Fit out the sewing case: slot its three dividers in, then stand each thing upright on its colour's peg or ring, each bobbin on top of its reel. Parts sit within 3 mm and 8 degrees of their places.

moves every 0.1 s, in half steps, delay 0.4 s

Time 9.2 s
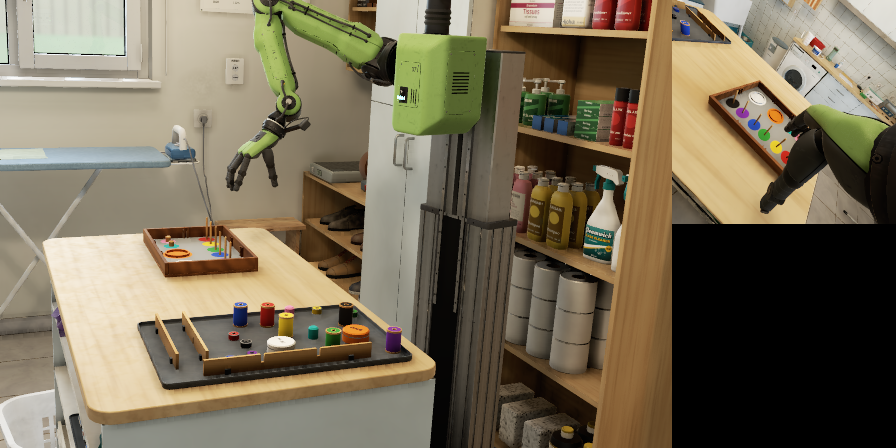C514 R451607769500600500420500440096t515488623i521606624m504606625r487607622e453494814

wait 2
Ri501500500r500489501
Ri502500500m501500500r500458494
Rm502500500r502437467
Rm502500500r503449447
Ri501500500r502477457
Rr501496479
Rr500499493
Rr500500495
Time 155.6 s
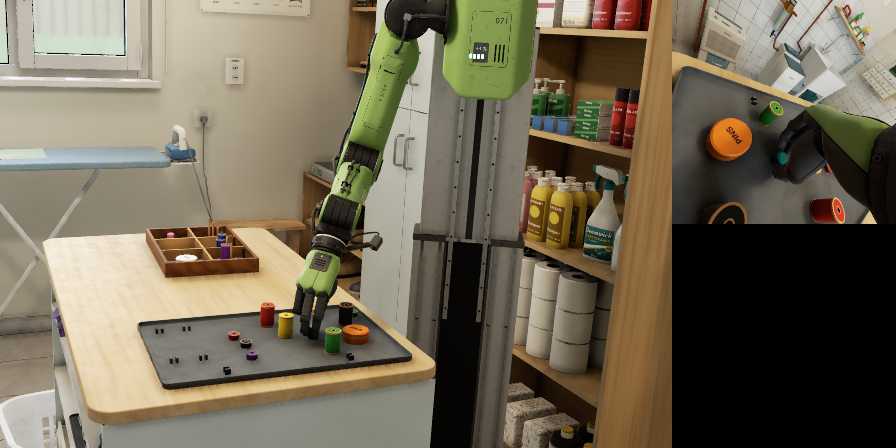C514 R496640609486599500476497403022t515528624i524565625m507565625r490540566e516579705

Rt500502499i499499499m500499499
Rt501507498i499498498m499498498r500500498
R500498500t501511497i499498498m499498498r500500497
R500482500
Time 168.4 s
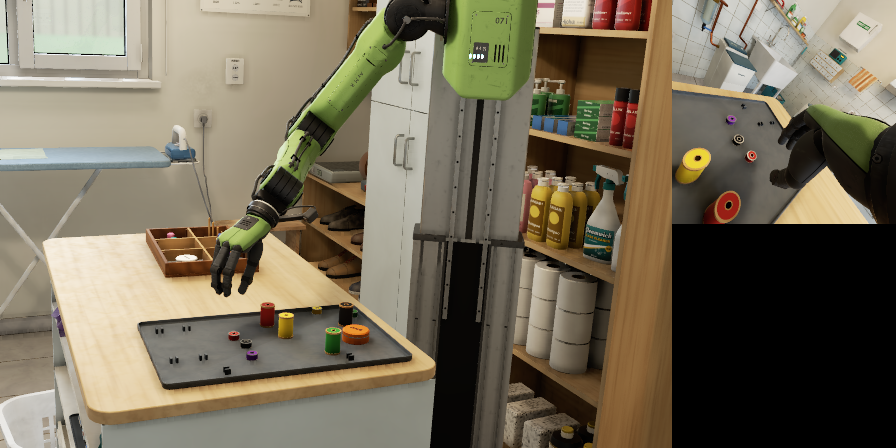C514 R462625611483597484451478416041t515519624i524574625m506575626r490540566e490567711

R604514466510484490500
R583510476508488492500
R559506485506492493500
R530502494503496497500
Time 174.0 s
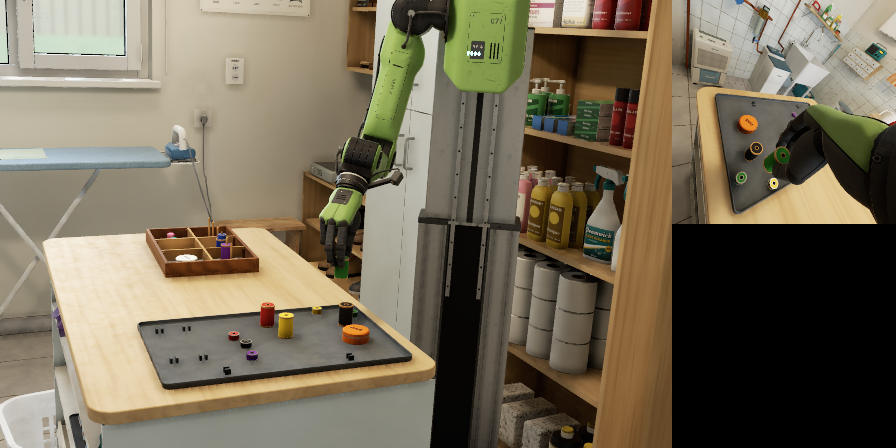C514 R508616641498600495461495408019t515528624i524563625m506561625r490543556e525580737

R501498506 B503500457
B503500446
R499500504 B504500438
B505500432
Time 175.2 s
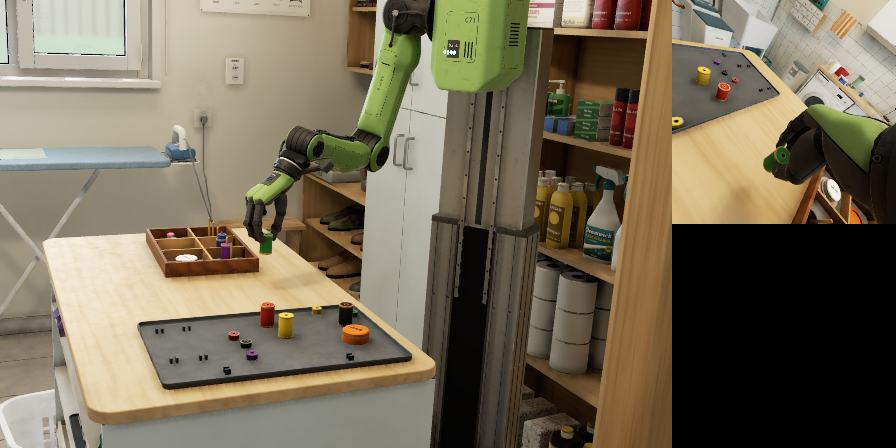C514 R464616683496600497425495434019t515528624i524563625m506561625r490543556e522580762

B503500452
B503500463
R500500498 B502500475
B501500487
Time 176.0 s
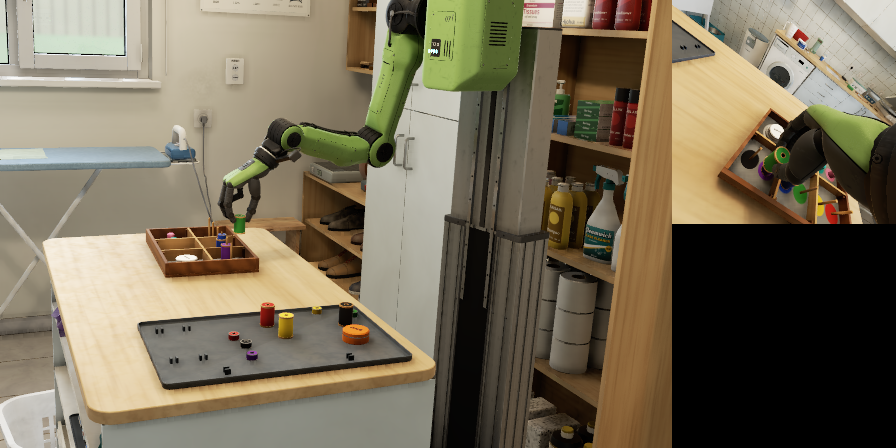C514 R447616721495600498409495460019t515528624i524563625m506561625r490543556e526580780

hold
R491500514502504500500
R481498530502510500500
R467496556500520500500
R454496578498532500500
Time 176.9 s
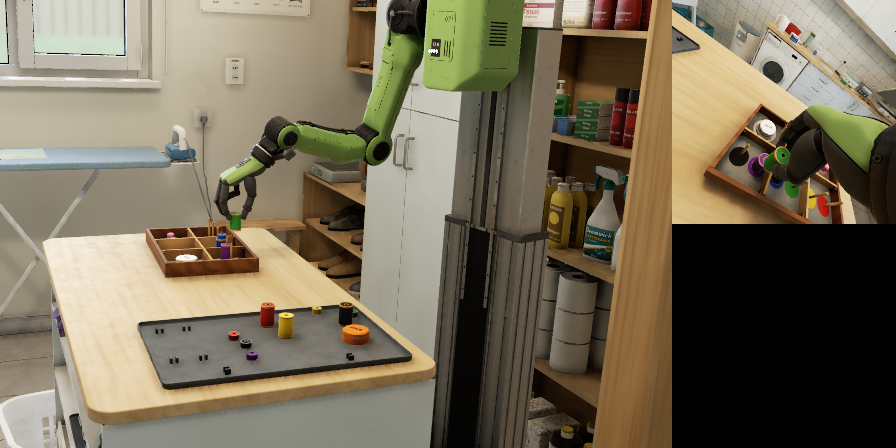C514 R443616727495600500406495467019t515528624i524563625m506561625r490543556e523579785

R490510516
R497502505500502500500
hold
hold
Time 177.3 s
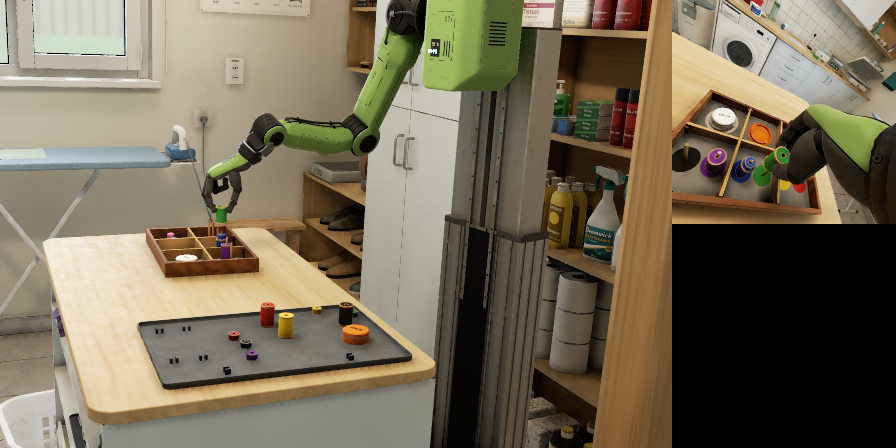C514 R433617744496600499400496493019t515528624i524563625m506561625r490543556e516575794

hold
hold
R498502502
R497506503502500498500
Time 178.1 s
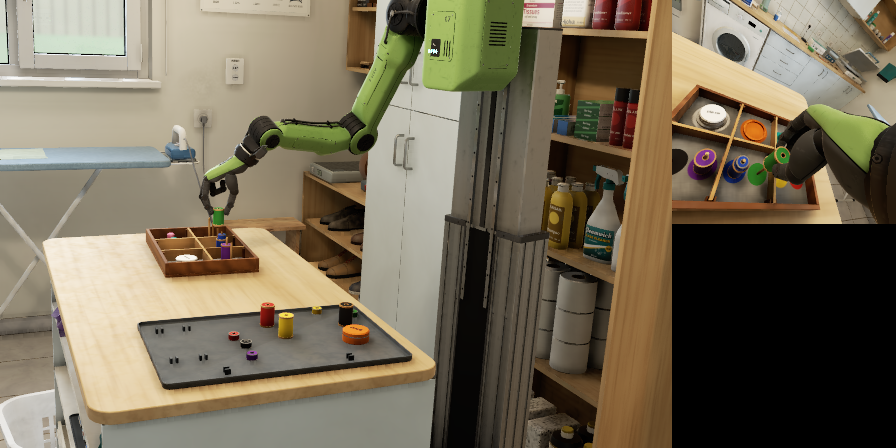C514 R431619746497600499400497497019t515528624i524563625m506561625r490543556e515574795

R500530500500494502500
R500542500500494500500
R502546500500494500500
R500544498500494500500t502512497i500495499
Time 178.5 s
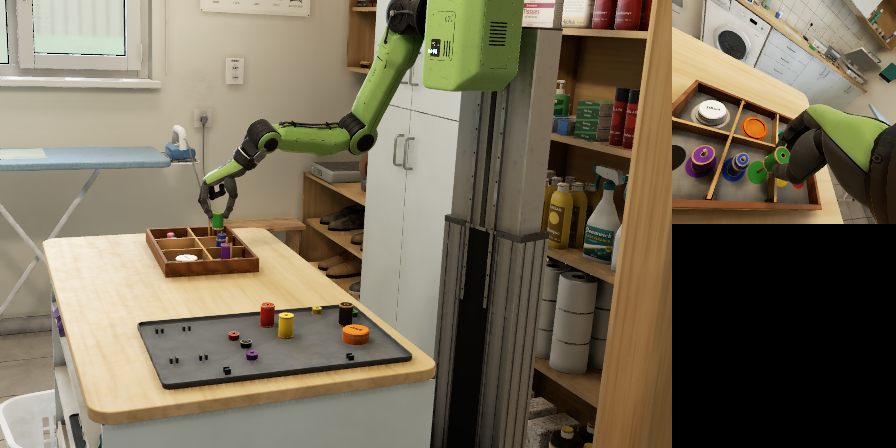C514 R431622746498600500400498496019t515528624i524563625m506561625r490543556e515574794

R500536498500494500500
R500524500
R500512500
hold
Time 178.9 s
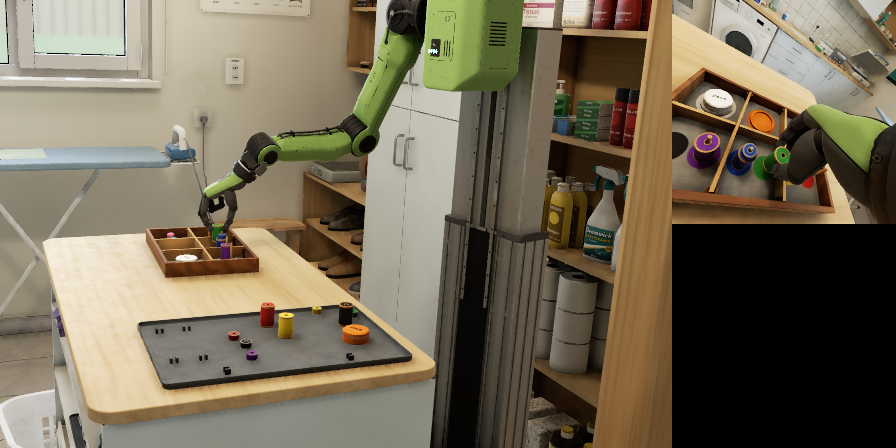C514 R431630746497600500400497491019t515528624i524563625m506561625r490543556e516575793

hold
R500498500t501509498i499496499m499497499
Rt500503500i500499500m500499500
Rt500499500i500501500m500501500
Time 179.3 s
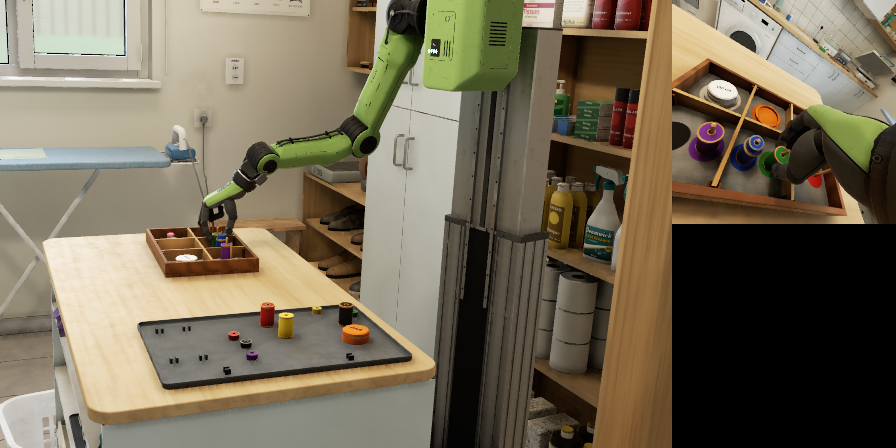C514 R430635746498600500401498489019t516528624i524564625m506561625r490543556e516575791

R500498500t500498500i500502500m501502500
R500488500t500497500i500503500m500503500
R500476500500502502500t500496500i500504500m500504500
R500460500500504502500t500495500i500506500m500508500r500498504
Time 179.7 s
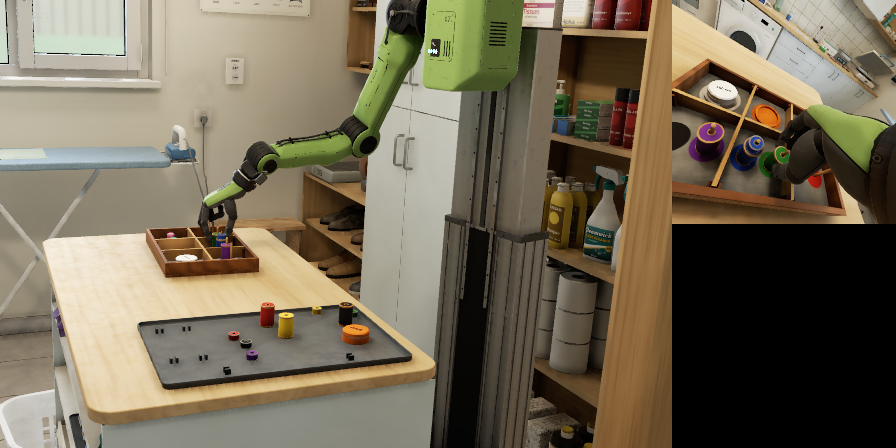C514 R430635746498600500401498489020t515527624i525564626m506561626r490543556e516575791

R502450500502504502500t500498500i499504500r500497506
R502454500r500498508
R502468498500504500500
R500484498r500500504
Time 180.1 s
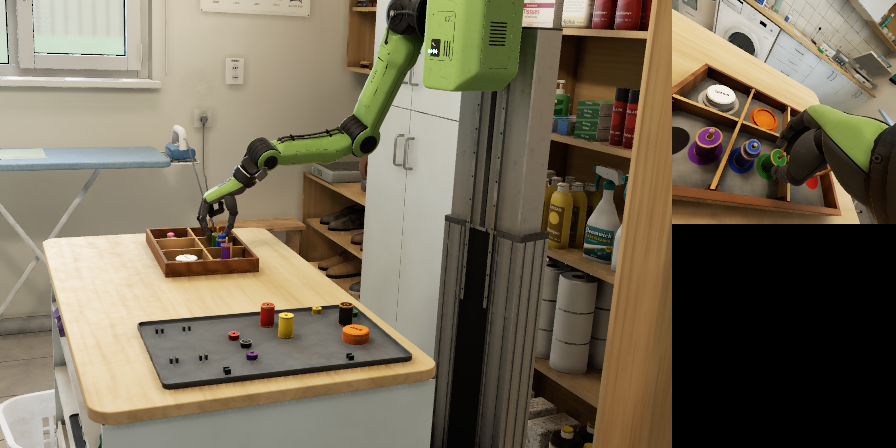C514 R430631746497600500401497490028t515524624i525568626m506565626r490543556e516575792

hold
Rr500500502
hold
hold
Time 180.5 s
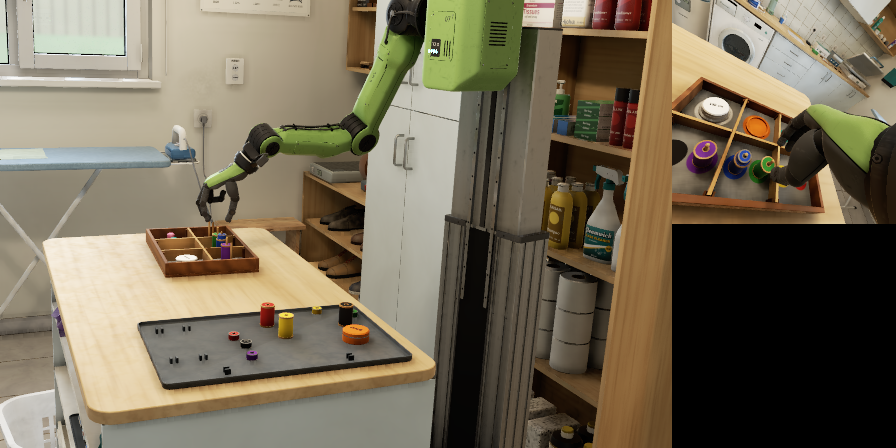C514 R431623746496600500400496493034t515522624i524571626m507571626r490540564e516574794

B502500507
B506500519
R498500498 B510500534
B513501547
R497500493 B517501557
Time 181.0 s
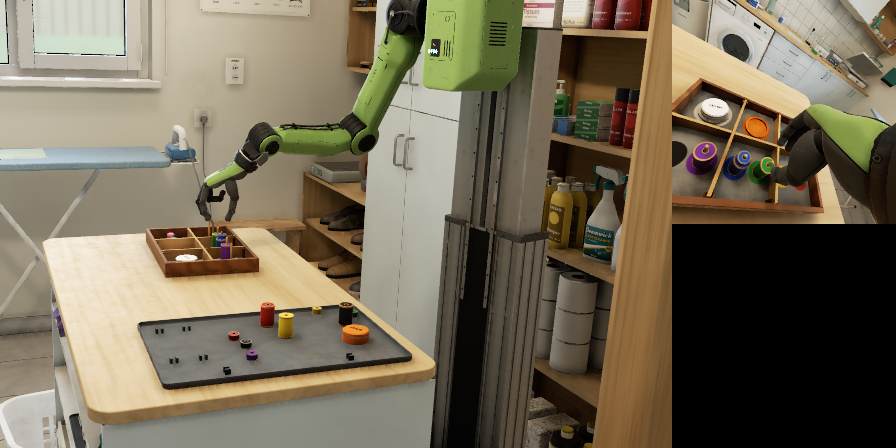C514 R431622746496600500400496493034t515522624i524571626m507571626r490540566e516574794

R499500496500498500500 B519501565
R500500498 B521501570
B522501574
B522502574
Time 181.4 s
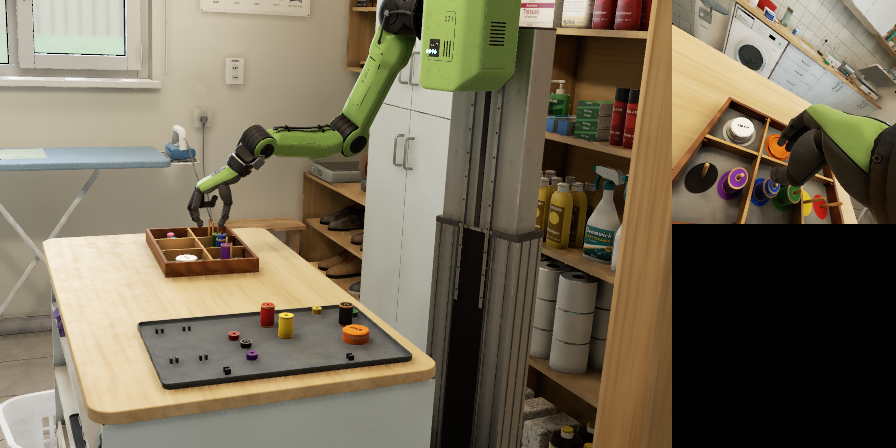C514 R428622726496600499402496482034t515522624i524571626m507571626r490540566e509574785

B521502573
B519501566
R502498500500500500500 B517501557
B515501549
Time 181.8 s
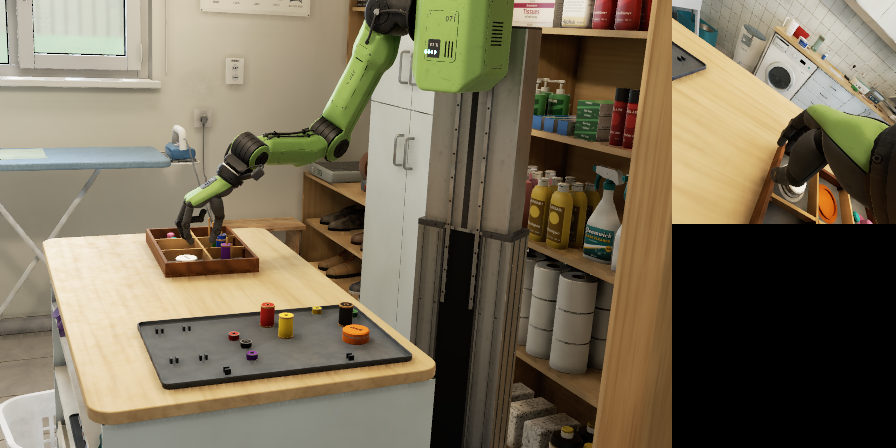C514 R431622687496600499408496461034t515522624i524571626m507571626r490540566e497574763

B511501538
R500500502 B507500524
B502500511
R501498506 B493500511
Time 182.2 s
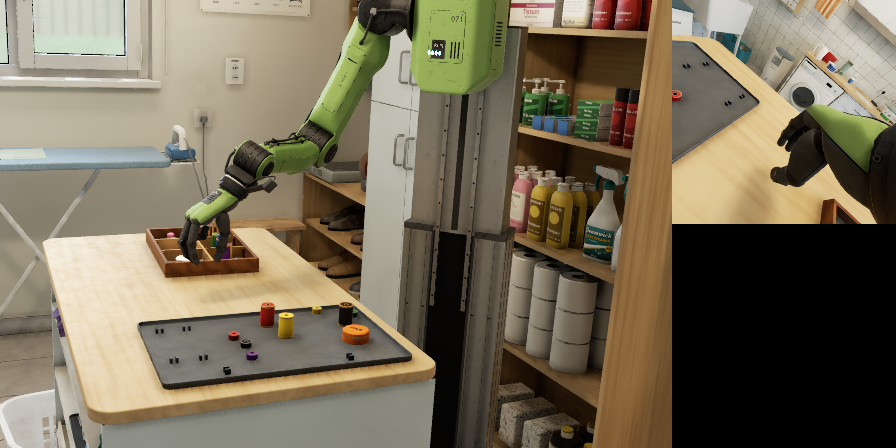C514 R440622652496600498417496444034t515522624i524571626m507571626r490540566e490574739

B478500523
R503498505 B463499541
R505496505 B452498555
R505494503 B446497561
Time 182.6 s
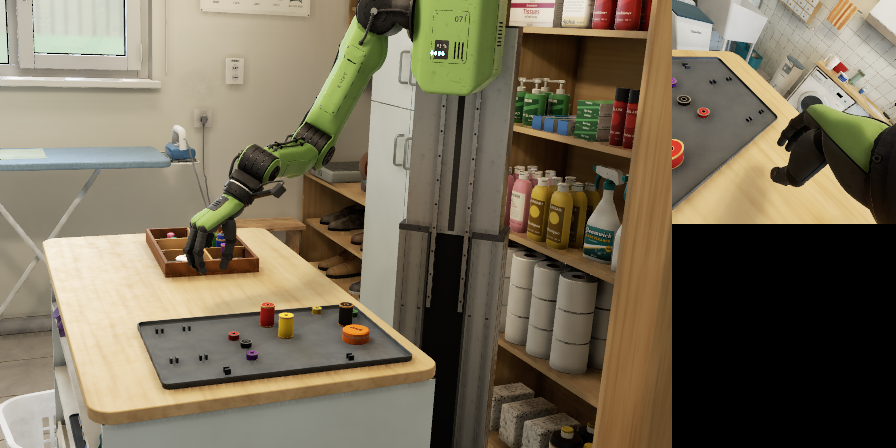C514 R444623642496600498421496439034t515522624i524571626m507571626r490540566e489574729

B446497559
B452498552
B464499539
R497504497 B479499524
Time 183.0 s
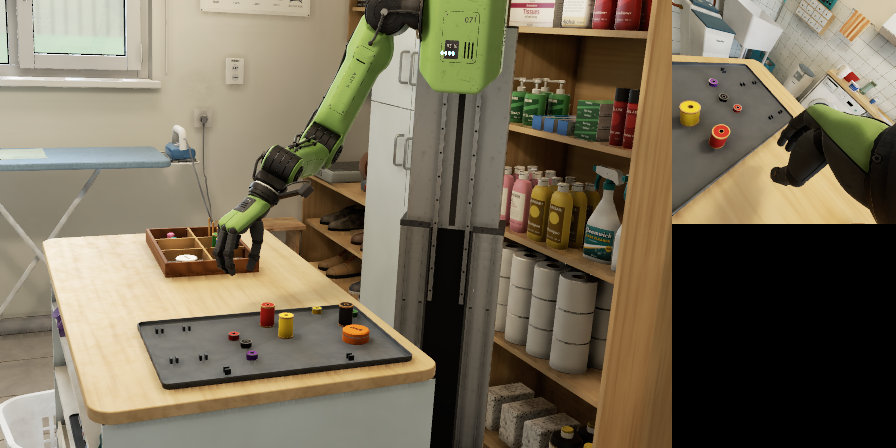C514 R461623643497600497429496429034t515522624i524571626m507571626r490540566e493574734

hold
R499504494
hold
hold
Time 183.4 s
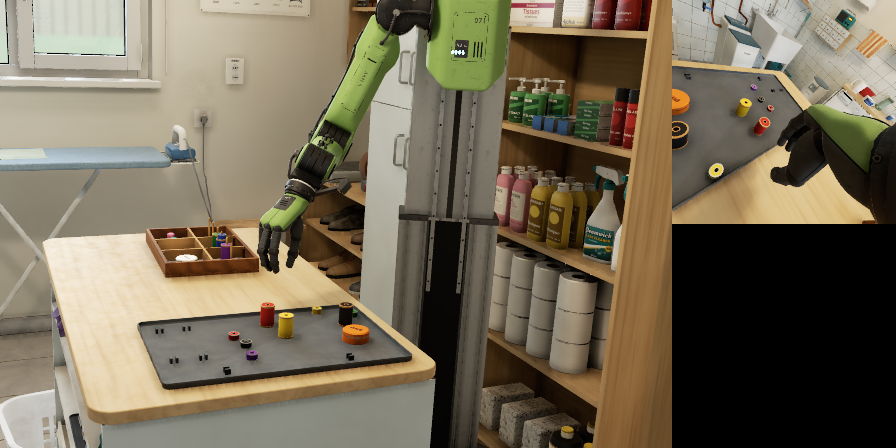C514 R479622648497600497440495420034t515522624i524571626m507571626r490540566e499574742

hold
hold
hold
hold
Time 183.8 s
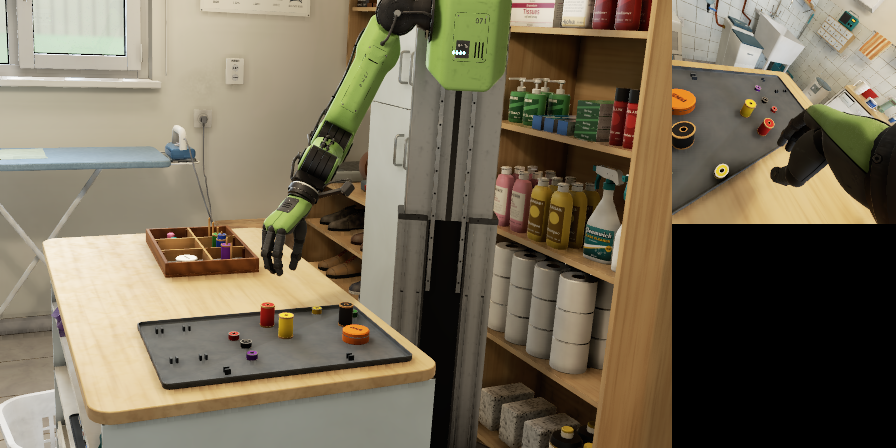C514 R480623646497600497441496420034t515522624i524571626m507571626r490540566e499574743

hold
hold
R501498486498500500500t500496500i500504500m500504500
R504500466496498499500
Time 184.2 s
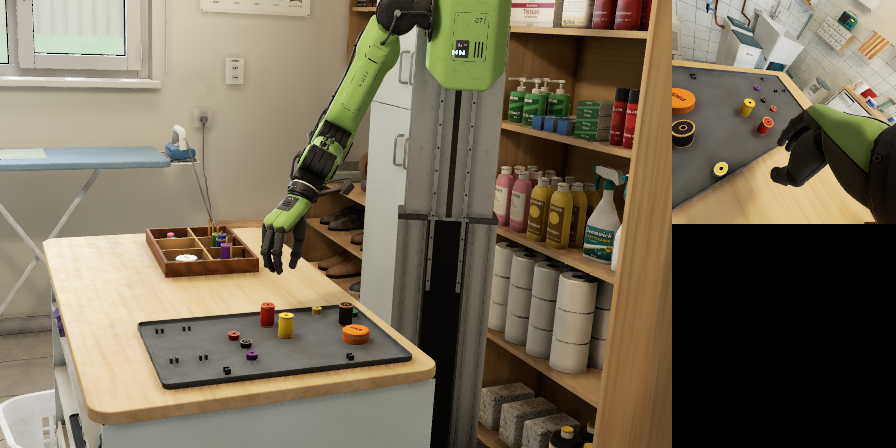C514 R480622647497600497440496420034t515522624i524571626m507571626r490540566e499574743

R506502436496492499500
R510504410496486501500t500499500
R510504392497482503500
R511508388501482504500
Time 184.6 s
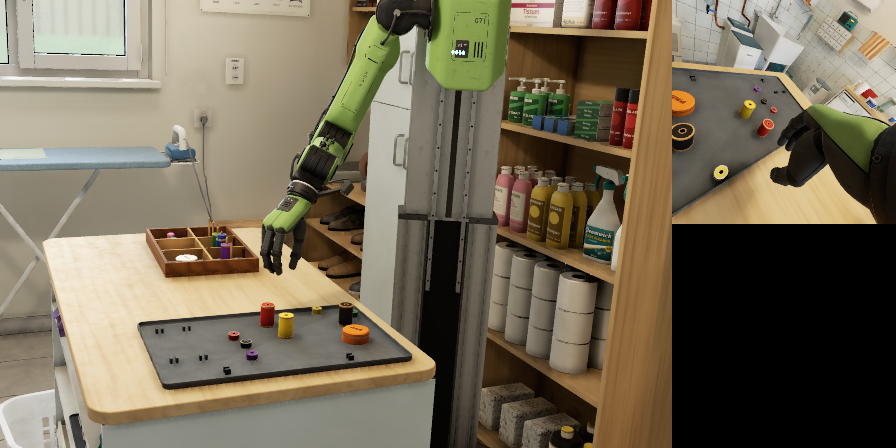C514 R480622645497600496441495420037t515521624i524573626m507573626r490540566e499574742

R510516400504486501500
R508522420504490499500
R503522449505496497500
R501518476
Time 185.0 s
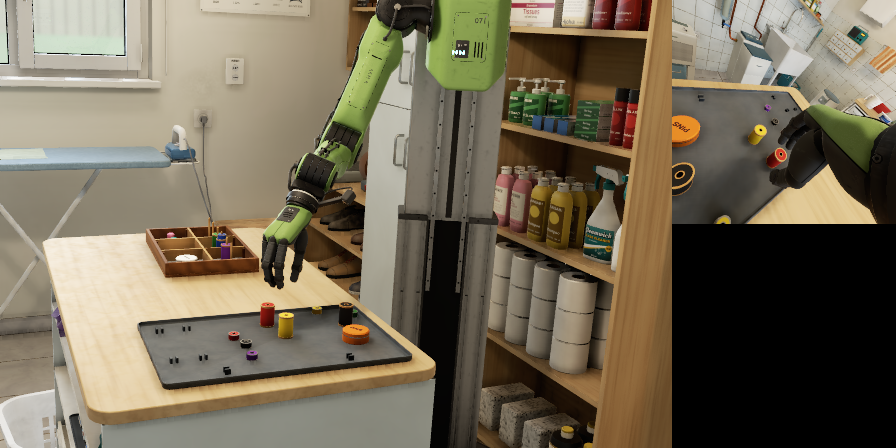C514 R482623625497600494450493414041t515519624i524575626m507575626r490540566e505573726

R499512494
R500504502500500500500
hold
hold
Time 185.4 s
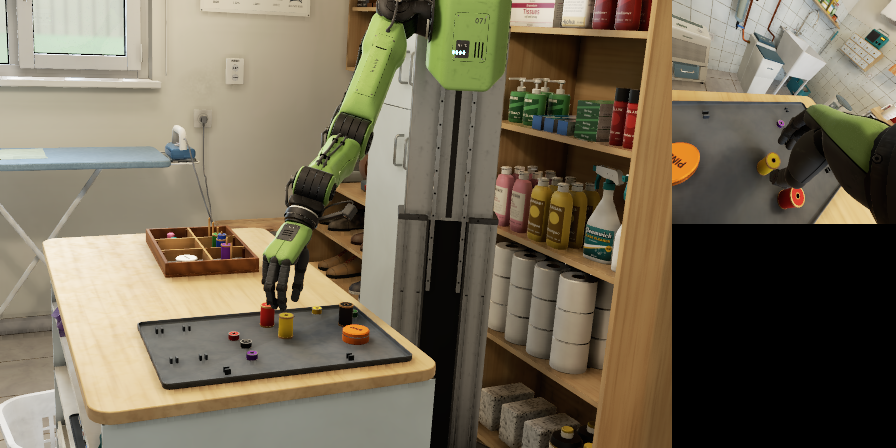C514 R484628610498600498455497411041t515519624i524575626m507575626r490540566e510565705

hold
R498516500
R496530499500498500500
R498532500
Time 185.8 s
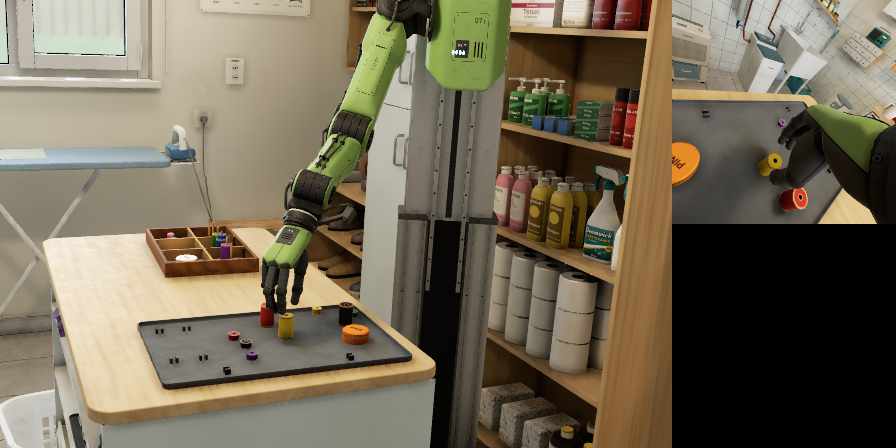C514 R484629610499600498455497411041t515519624i524575626m507575626r490540566e510563703

R500526500498498500500
R500516500
R500504500
hold
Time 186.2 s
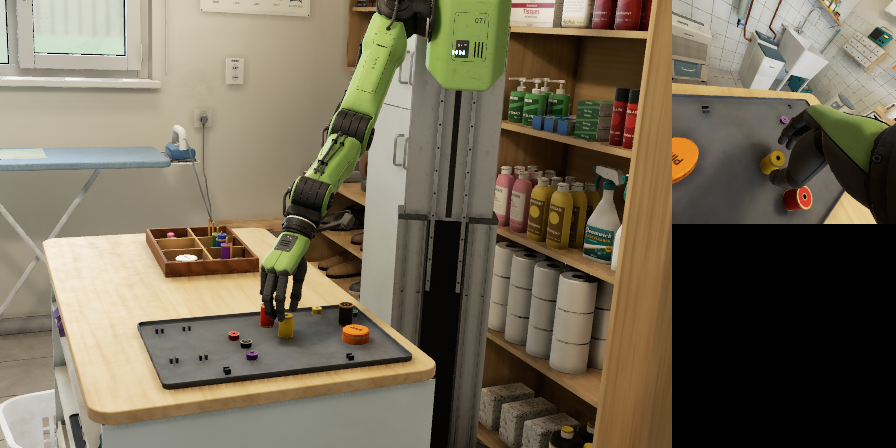C514 R483633610498600498455497411041t515519624i524575626m507575626r490540566e510562701

hold
Rt500505500i500495500m500495500
Ri500494500m500494500
Rt500505500i500494500m500494500
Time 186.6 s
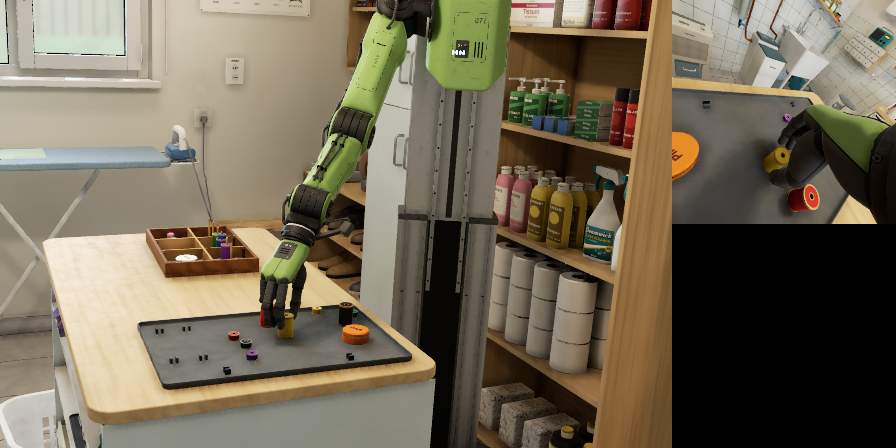C514 R483636610499600497456496410041t515519624i524575626m507575626r490540566e510561700

Rt500505500i500494500m500494500
Ri500494500m500494500
Rt500504500i500494500m500494500
Rt500505500i500493500m500494500
Rt499500500i500498500m500494500
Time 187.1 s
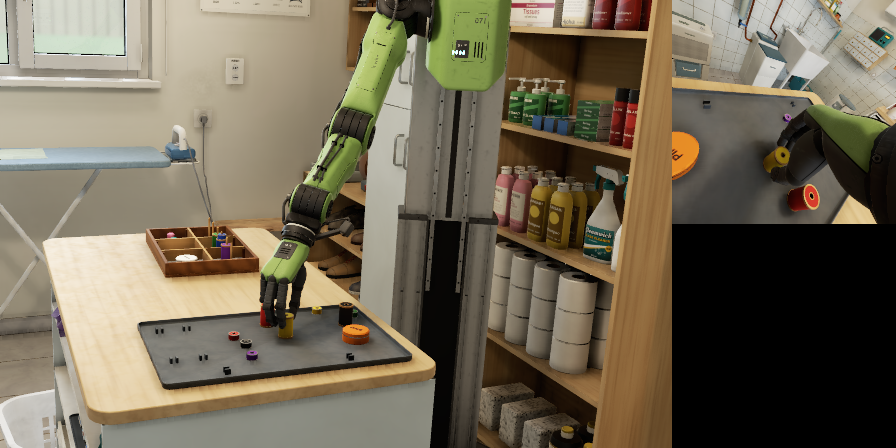C514 R483636610499600497456497410031t515523624i524570626m507570626r490540566e510561700

Ri500499499m500494499
Rt501506499i499495499m500498499
Rt501512497i499494498m500498498r500500498
Rt501513497i499494498r500500497
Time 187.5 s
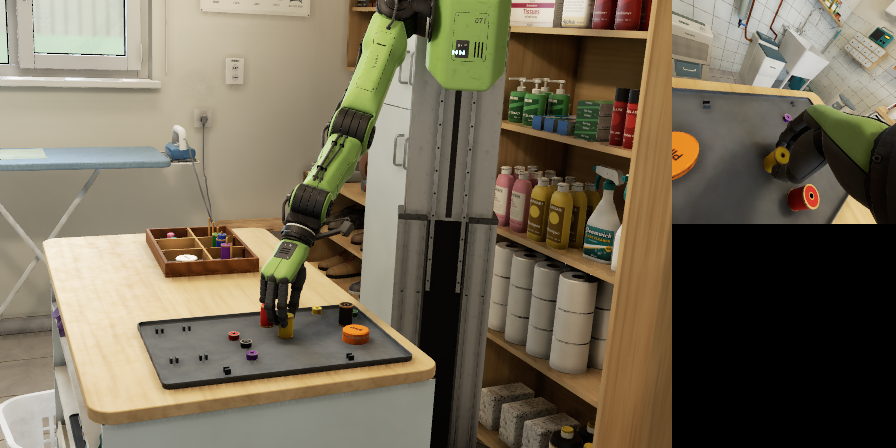C514 R483636610499600497456497410022t515527625i524564626m507563626r490540566e510561700

R500498500i499494498m499497498
R500482500500500500500t502510498i499493498m499496498r500500497
R500462500502502500500r500500497
R500434500502504500500
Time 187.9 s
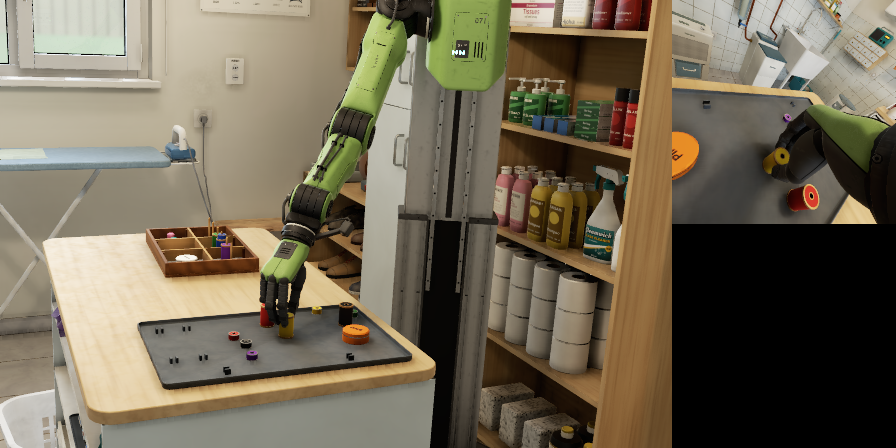C514 R483636610499600497456497410020t515526625i524562626m507561626r490540566e510561700

R502416500500504500500t502511497r500500497
R502424500500504500500t502512497i499492498
R500448500t502513497m500496499r500501497
R500474498500502500500i498491498
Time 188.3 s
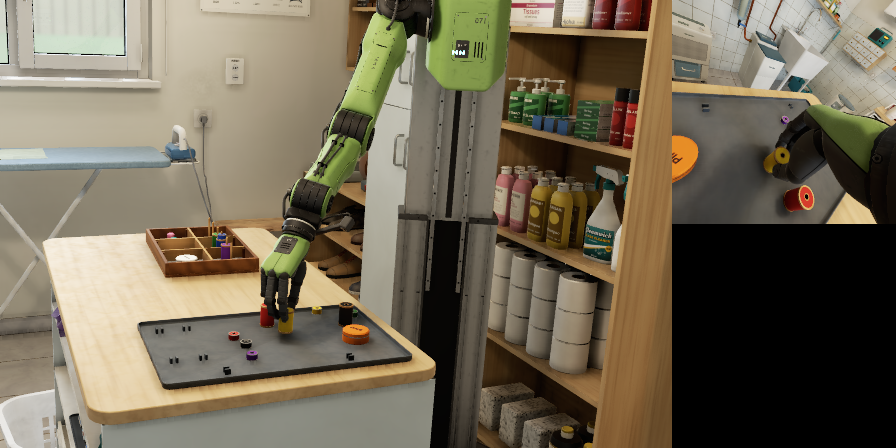C514 R483632610498600497455497411019t514527625i524563626m506560625r490540562e510562702

Rr500501498
R500500500m500495498r500501498
hold
B500500499
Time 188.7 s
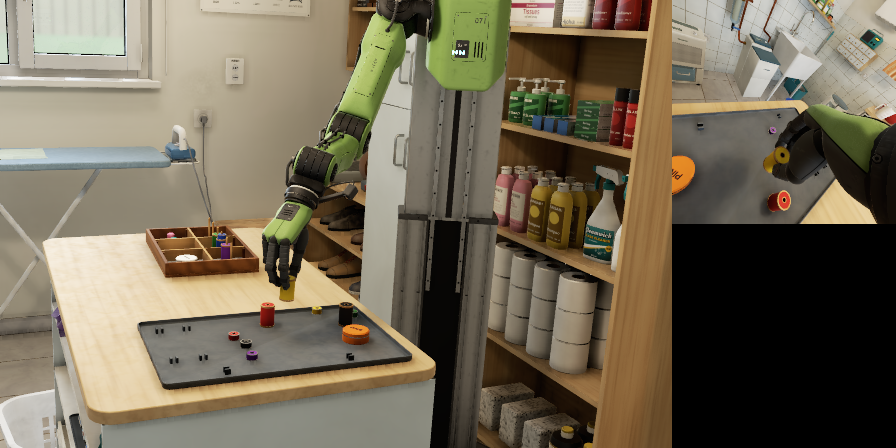C514 R483617610498600498453497412019t515528624i525563626m506560625r490540559e508564705

Rr500501500 B500500494
B500500483
B500500470
R498500502 B500500458
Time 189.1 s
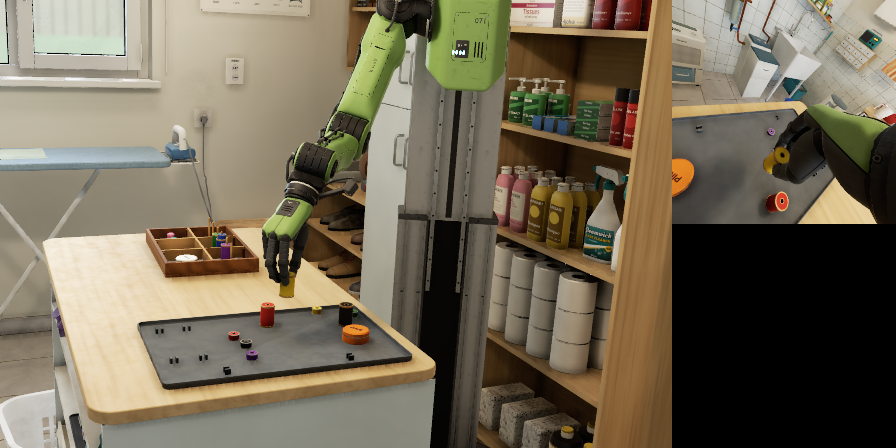C514 R483616610498600497452497412019t515528624i524563626m506560625r490542556e508564705

B500500449
R498500502 B500500440
R500500502 B500500433
B499500428
